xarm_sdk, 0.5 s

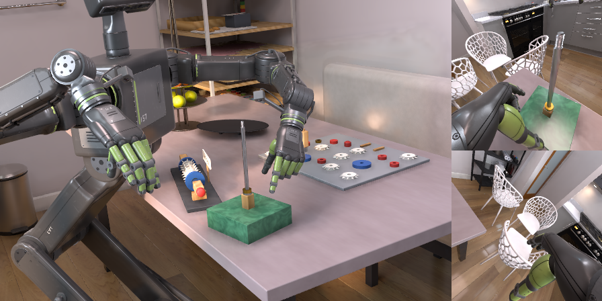R 299 -463 267, 0 0 -100, 94 -35 -1, 96, tips 15 -12 123, 21 106 124, 4 106 125, -13 107 122, -28 104 102. L 433 -57 117, -42 -14 -90, -43 90 6, 69, tips 15 11 123, 15 -104 124, 6 -43 74, -10 -40 66, -21 -39 60. Base. Camera 816 -1284 604, -35 89 -30, 93 35 -8
right.set_servo_cartesian([299.3, -462.6, 266.8, -179.7, -0.1, 69.7])
right.set_gripper_position(850)
right.move_thumb(15.0, -12.0, 123.1)
right.move_index(21.1, 105.6, 124.2)
right.move_middle(4.0, 106.3, 125.3)
right.move_ring(-12.5, 106.7, 121.6)
right.move_little(-28.1, 104.4, 102.2)
left.set_servo_cartesian([433.2, -57.0, 117.0, 175.9, -26.1, -153.0])
left.set_gripper_position(612)
left.move_thumb(15.3, 10.5, 123.2)
left.move_index(15.1, -103.8, 124.2)
left.move_middle(6.3, -43.3, 73.7)
left.move_ring(-10.1, -39.8, 66.1)
left.move_little(-21.2, -39.2, 59.7)
base.move(0.0, 0.0, 0.0)

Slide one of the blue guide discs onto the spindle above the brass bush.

right.set_servo_cartesian([299.2, -462.6, 266.9, -179.7, -0.1, 69.7])
left.set_servo_cartesian([459.7, 15.6, 115.9, 176.5, -26.0, -143.2])
left.set_gripper_position(397)
left.move_thumb(15.4, -6.1, 123.9)
left.move_index(15.2, -88.8, 125.9)
left.move_middle(6.3, -43.3, 73.8)
left.move_ring(-10.1, -40.8, 65.7)
left.move_little(-21.2, -38.2, 59.6)
